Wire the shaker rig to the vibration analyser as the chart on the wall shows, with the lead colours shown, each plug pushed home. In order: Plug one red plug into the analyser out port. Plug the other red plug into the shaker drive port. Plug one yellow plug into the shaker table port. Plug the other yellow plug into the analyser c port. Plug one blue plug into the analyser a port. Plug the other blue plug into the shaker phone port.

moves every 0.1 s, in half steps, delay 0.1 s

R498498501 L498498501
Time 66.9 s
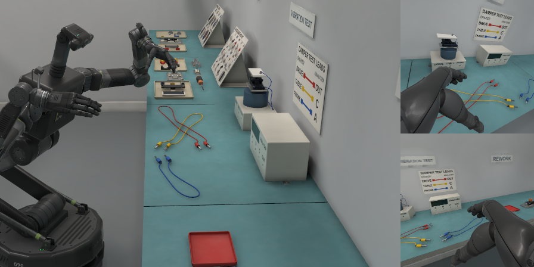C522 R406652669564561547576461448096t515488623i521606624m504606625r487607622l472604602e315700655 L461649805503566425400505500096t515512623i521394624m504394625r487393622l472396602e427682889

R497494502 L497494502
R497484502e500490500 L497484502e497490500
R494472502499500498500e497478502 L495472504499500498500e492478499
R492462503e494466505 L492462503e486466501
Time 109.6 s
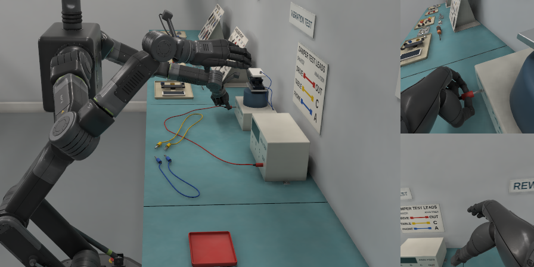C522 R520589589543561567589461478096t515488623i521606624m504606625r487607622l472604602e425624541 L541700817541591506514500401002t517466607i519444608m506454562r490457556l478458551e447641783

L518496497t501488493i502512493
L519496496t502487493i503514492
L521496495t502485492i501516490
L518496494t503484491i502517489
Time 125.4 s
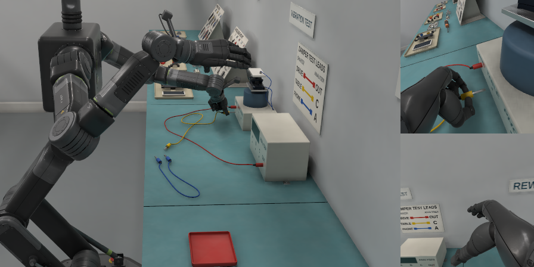C522 R520588589543561567589461478096t515488623i521606624m504606625r487607622l472604602e425624541 L537701798535593508521500402002t518466607i518443608m507455563r489457555l478458550e447646778

L518498501
L517498503
L510498503
Lr500500501
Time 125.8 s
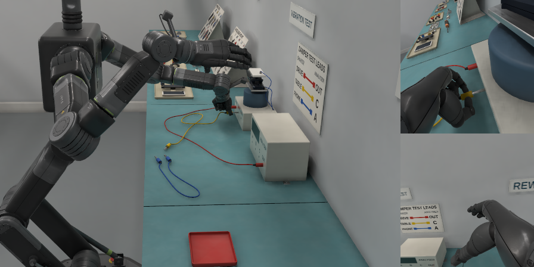C522 R520589589543561567589461478096t515488623i521606624m504606625r487607622l472604602e425624541 L540701798530595508523500403002t518466607i518443608m507455563r489457555l478458550e453644773

hold
hold
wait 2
L497498502
hold
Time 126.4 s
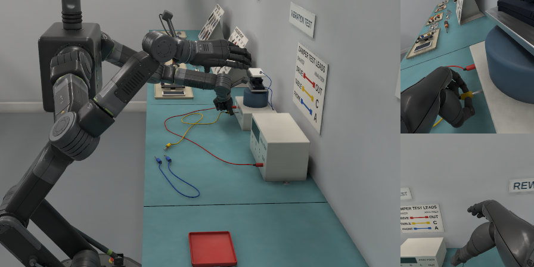C522 R520589589543561567589461478096t515488623i521606624m504606625r487607622l472604602e425624541 L541700798530595508523501403002t518466607i518443608m507455563r490457556l478458550e454644773

hold
L501498502500500493500t502489495i502511494
L504498499501500487500t503487493i503512492
L506498498t502488494i502511493
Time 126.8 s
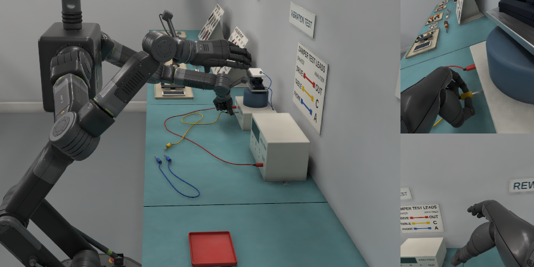C522 R520589589543561567589461478096t515488623i521606624m504606625r487607622l472604602e425624541 L541700798533594508523500403002t518466607i518443608m507455563r490457556l478458550e453644773

L507496500501500494500t502491496i502509495
L510496500
L514496499t502490495i502510495
L517496500t502488494i502512493
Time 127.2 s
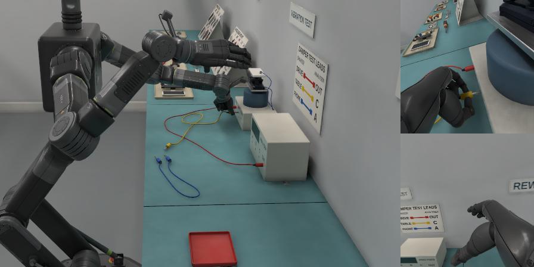C522 R520588589543561567589461478096t515488623i521606624m504606625r487607622l472604602e425624541 L543700798536593509523500403002t517466607i519443608m507455563r490457556l478458550e453645773

L519496499t503486493i503513492
L518498497t503485492i501515490
L515498497t504483490i500517488
L513496498t506482489i504518488
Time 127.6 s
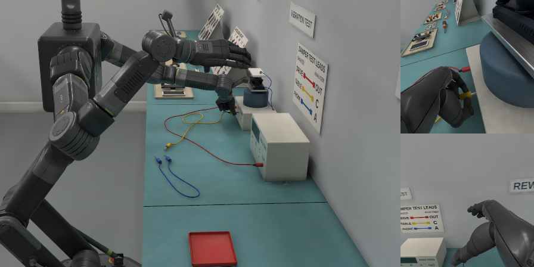C522 R520588589543561567589461478096t515488623i521606624m504606625r487607622l472604602e425624541 L545700798536593509523500403002t516466606i519443608m507455563r490457556l478458550e455644771

L516496498
L516496498
L519496499t506482490
L522496499
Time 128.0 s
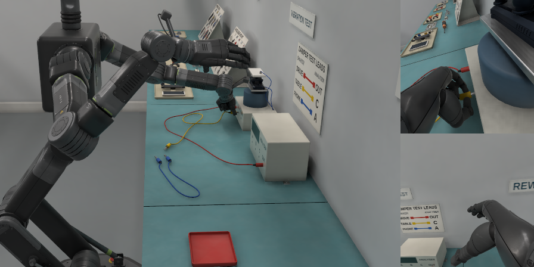C522 R519588589543561567589461478096t515488623i521606624m504606625r487607622l472604602e425624541 L546700798536593509523500403002t515465606i518443608m507455563r490457556l478458550e456643770

L523496498
L522498499
L519496499
L514496499
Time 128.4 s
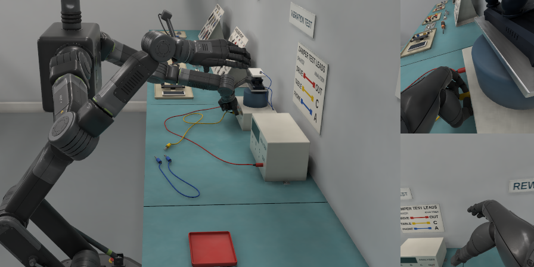C522 R520588589543561567589461478096t515488623i521606624m504606625r487607622l472604602e425624541 L548700799536593509523500403001t515465606i518443608m507455563r490457556l478458550e458642768

L512498499
L503498500
L497500502
L495500504
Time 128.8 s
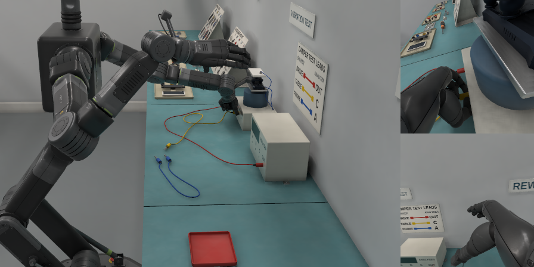C522 R520588589543561567589461478096t515488623i521606624m504606625r487607622l472604602e425624541 L548700799537593508523500403002t516466606i518443608m507455563r490457556l478458550e459642767

hold
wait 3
L497500502t505486492i503514491
Lt502495498i501505498
L495500504t500501500i500499500
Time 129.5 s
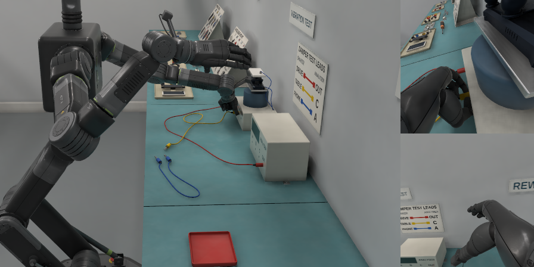C522 R520589589543561567589461478096t515488623i521606624m504606625r487607622l472604602e425624541 L548700799537593508522500403002t516466606i519444608m507455563r490457556l478458550e458643769

Lt500501500
L497500502t500502500i500498500
Lt500502500i500498500
Lt500506499i499493499m500501502r500501501l500501501
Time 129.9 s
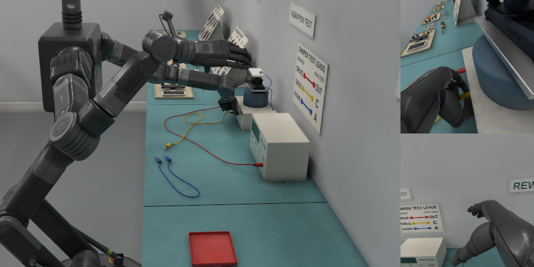C522 R520589589543561567589461478096t515488623i521606624m504606625r487607622l472604602e425624541 L547700799537593508523500403005t516468607i519442609m507455563r490457556l478458550e457643769

Lt500508499i499490499m500501505r500500503l501502503
Lt500507500i499493499m500500506r500501504l501502506
Lt500502500m500500506r501503505l501501503
L497496500t501498500m500500506r500502506l501502503
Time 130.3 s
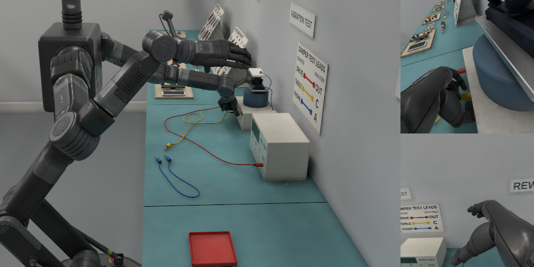C522 R520589589543561567589461478096t515488623i521606624m504606625r487607622l472604602e425624541 L547701799536593508523500403016t516476606i518433608m507456567r490458559l478460554e457643769

L487486499m500501505l501502503
L473474500500502500500r500499503e471500541
L457462502500510500500r500500502l500500502
L444456499498522501500
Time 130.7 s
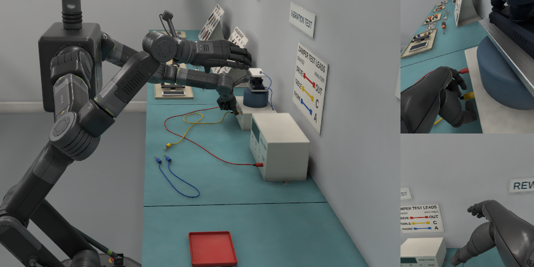C522 R520589589543561567589461478096t515488623i521606624m504606625r487607622l472604602e425624541 L545698799537593508522500403015t517474606i517433607m507456574r490460565l479462558e455643772

L439462498498532501500l500499501
L442470492499538498500
L446480480499542498500
L448488466498542501500
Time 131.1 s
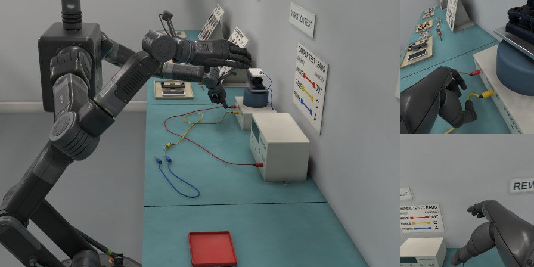C522 R520589589543561567589461478096t515488623i521606624m504606625r487607622l472604602e425624541 L534691798538593501504500400014t517474606i517433607m507457574r490460566l479461559e440643787

L451496457498542501500
L452500451498542501500
L451502449499542498500e446476537
L451504449499542498500e449470535
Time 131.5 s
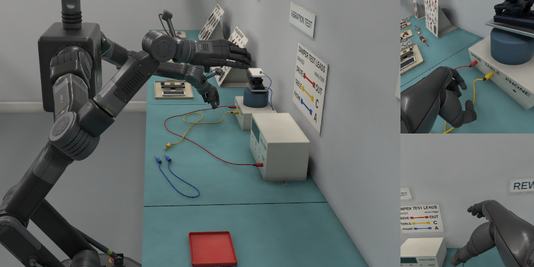C522 R520588589543561567589461478096t515488623i521606624m504606625r487607622l472604602e425624541 L524690789536593490475500403014t517474606i517433607m507457574r490460566l479461559e426641797

L451504449498542501500
L452504448498542501500
L451504447498542501500
L452504448499540498500
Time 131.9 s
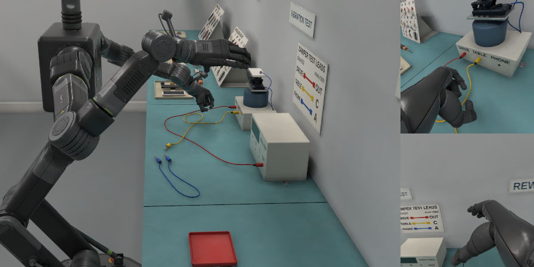C522 R520588589543561567589461478096t515488623i521606624m504606625r487607622l472604602e425624541 L515691778532593480448499414014t517474606i517433607m507457574r490460566l479461559e416635803

L453504450499540498500
L454504447500542500500
L454504447498542501500
L454504447498540501500
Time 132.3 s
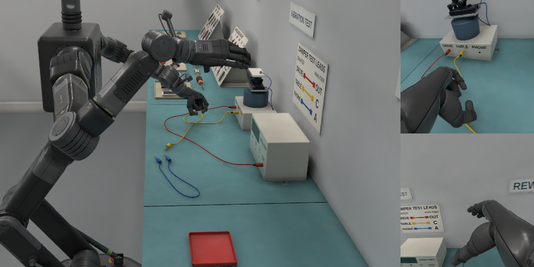C522 R520588589543561567589461478096t515488623i521606624m504606625r487607622l472604602e425624541 L505692767526593472426500433014t517474606i517433607m507457574r490460566l479461559e409630806

L455504449499540498500
L454502447499542498500
L452502448500542500500
L454504447498542501500
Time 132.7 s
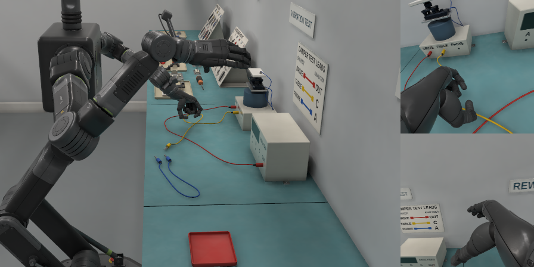C522 R520588589543561567589461478096t515488623i521606624m504606625r487607622l472604602e425624541 L495693756517592466410500456014t517474606i517433607m507457574r490460566l479461559e405626808

L455504449498542501500
L454504447498542501500
L455504449500540500500
L455504446499540498500
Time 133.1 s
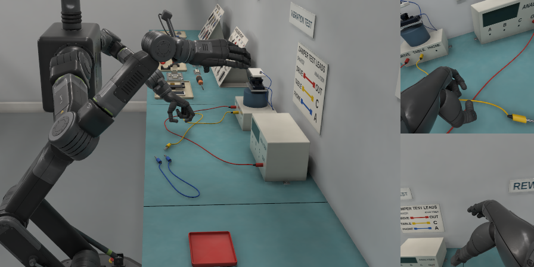C522 R520588589543561567589461478096t515488623i521606624m504606625r487607622l472604602e425624541 L485693745506592462401500483014t517474606i517433607m507457574r490460566l479461559e403623809

L454504444499542498500
L455502446498542501500
L455504449498540501500
L460504452500536500500
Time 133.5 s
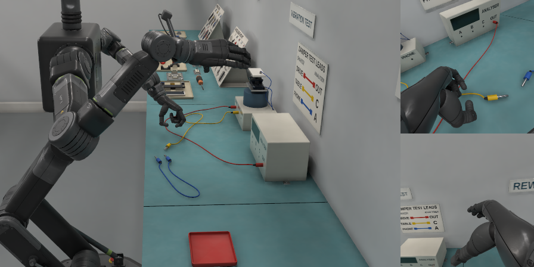C522 R520588589543561567589461478096t515488623i521606624m504606625r487607622l472604602e425624541 L476694734496592462401500512014t517474606i517433607m507457574r490460566l479461559e403622809

L468502464500528500500
L481500477500518500500
L489500488
hold
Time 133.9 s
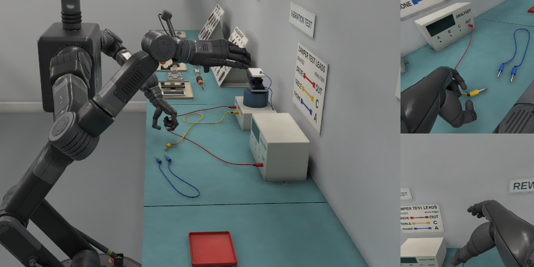C522 R520588589543561567589461478096t515488623i521606624m504606625r487607622l472604602e425624541 L469695727488592464405500531014t517474606i517433607m507457574r490460566l479461559e404623809

hold
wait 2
L503500500
L504500499
hold
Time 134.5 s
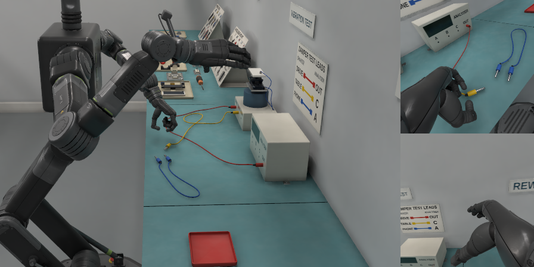C522 R520588589543561567589461478096t515488623i521606624m504606625r487607622l472604602e425624541 L468695726488592464405500532014t517474606i517433607m507457574r490460566l479461559e404624809

hold
hold
L508510497500502500500
L517524493
L527540486
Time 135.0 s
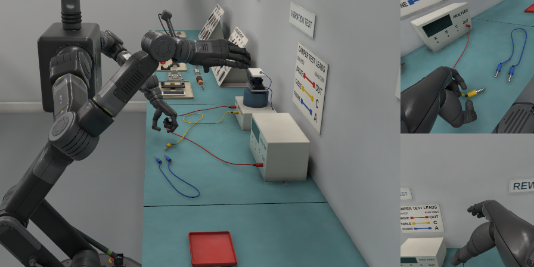C522 R519588589543561567589461478096t515488623i521606624m504606625r487607622l472604602e425624541 L470696725488592464406500533014t517474606i517433607m507457574r490460566l479461559e405625808

L531552482e535544480
L524552485500502500500
L513544491
L504534495
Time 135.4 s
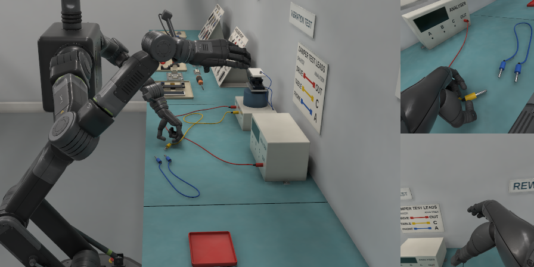C522 R520588589543561567589461478096t515488623i521606624m504606625r487607622l472604602e425624541 L475706722487592464406500534014t517474606i517433607m507457574r490460566l479461559e411632805

L499526496
L499514498
hold
Lt500500501
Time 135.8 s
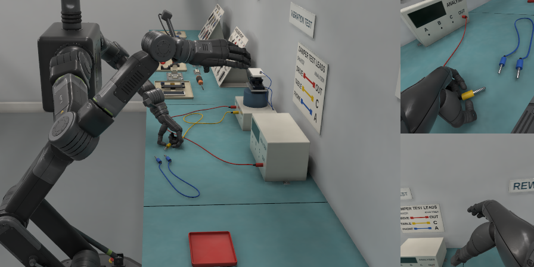C522 R520588589543561567589461478096t515488623i521606624m504606625r487607622l472604602e425624541 L475710721487592464406500534014t517473606i517433607m507457574r490460566l479461559e412636803

Lt500498501i500502501
Lt500496501i500505501
Lt500495500i500505500
Li501505500
Li501505500
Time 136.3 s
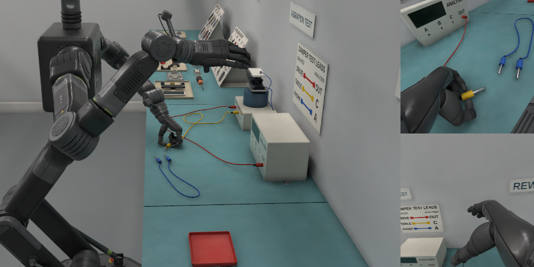C522 R520588589543561567589461478096t515488623i521606624m504606625r487607622l472604602e425624541 L475710721487592464406500534008t518470606i518437608m507457574r490460566l479461559e412636803

Lt500498500i501505500
Lt500498500i500505500
Lt500497500i500505500
Lt500498499i500503498
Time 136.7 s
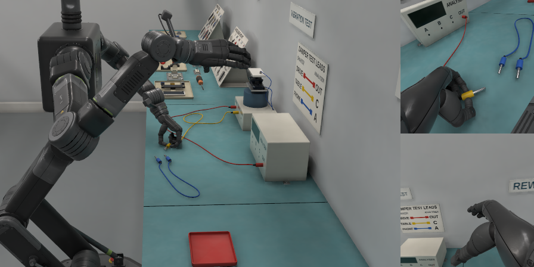C522 R520588589543561567589461478096t515488623i521606624m504606625r487607622l472604602e425624541 L475710721487592464406500534004t518468606i518442608m507457574r490460566l479461559e412636803

Lt501491495i502509494m500500497r500499498l500500498
Lt502484491i503514490r500500497
Lt501488494i502511493m500500497l501500497
Lt500494497i501507496m500500497r500500497
